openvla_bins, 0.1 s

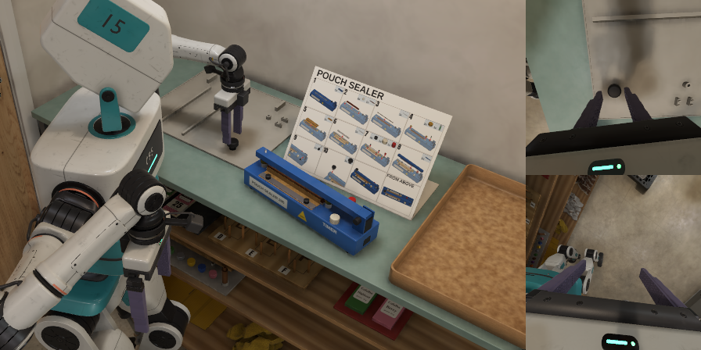R -205 228 1269, -3 77 63, -18 62 -77, 128. L -92 -120 2028, -3 77 64, 48 -54 69, 52. Base. Camera 1250, 3 -77 -63

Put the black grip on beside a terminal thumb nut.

128 128 128 128 128 128 255 128 131 131 128 128 128 103 128 128 128
